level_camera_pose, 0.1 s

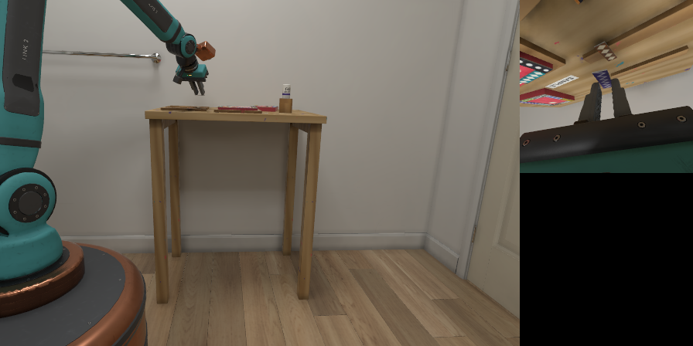R -247 -4 1394, 16 72 68, -97 0 23, 17. Camera 869, 1 23 97, 100 -3 0
R438499599516572568403500523017

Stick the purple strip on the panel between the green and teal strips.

R448499598532571563411500545014
